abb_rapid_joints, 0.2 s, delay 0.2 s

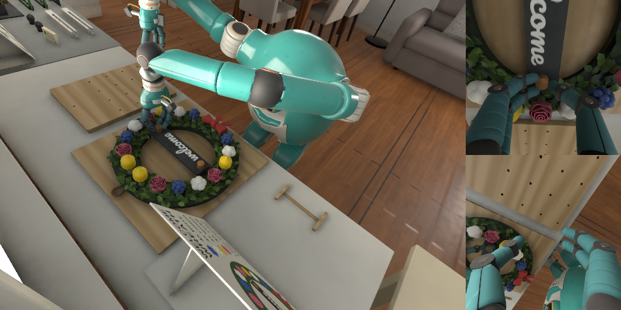R joints 116 110 -52 119 -61 107 13, 386 -357 957, 0 1 -100, -85 -52 0, 60, tips 0 -39 145, 12 38 146, -12 38 146. L joints 142 12 -92 56 -66 85 72, 510 -166 833, -1 1 -100, 100 2 -1, 13, tips 0 16 145, 12 -16 146, -12 -13 145. Torso joints 294. Base. Camera 855 368 1413, -57 -37 -74, -68 71 16
T_ROB_R: MoveAbsJ [115.7,109.7,-52.4,119.2,-61.2,106.8,13.0], vmax, fine, tool0;
T_ROB_R: g_MoveTo 60.1;
T_ROB_R: Set_thumb [0.0,-39.2,145.4];
T_ROB_R: Set_index [11.5,37.5,146.2];
T_ROB_R: Set_middle [-11.5,38.4,146.3];
T_ROB_L: MoveAbsJ [142.4,12.4,-92.4,55.6,-65.7,85.1,71.8], vmax, fine, tool0;
T_ROB_L: g_MoveTo 13.0;
T_ROB_L: Set_thumb [0.0,15.9,145.1];
T_ROB_L: Set_index [11.5,-15.7,146.5];
T_ROB_L: Set_middle [-11.5,-12.7,145.5];
Set_torso [294.1];
Set_base [0.0,0.0,0.0];

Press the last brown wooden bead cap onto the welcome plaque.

T_ROB_R: Set_thumb [0.0,-38.6,145.2];
T_ROB_R: Set_index [11.5,37.9,146.2];
T_ROB_R: Set_middle [-11.5,38.7,146.4];
T_ROB_L: MoveAbsJ [145.5,13.0,-90.6,53.6,-64.1,88.9,70.7], vmax, fine, tool0;
T_ROB_L: g_MoveTo 36.6;
T_ROB_L: Set_thumb [0.0,27.7,145.1];
T_ROB_L: Set_index [11.5,-27.0,146.3];
T_ROB_L: Set_middle [-11.5,-26.3,146.3];
Set_base [0.1,0.1,0.0];
